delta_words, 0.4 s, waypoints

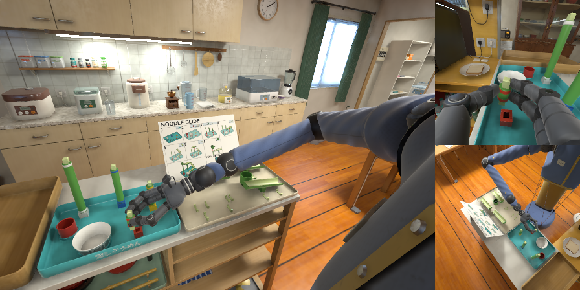R -247 498 474, -85 31 -43, -45 0 89, 16, tips 0 -26 176, 15 12 177, -15 13 179. Base. Camera 595, 2 44 90, 100 -5 0

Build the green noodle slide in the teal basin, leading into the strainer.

R down 4 away 1 tipleft 1 close 15t500517494i500489496m500483493 B500500500
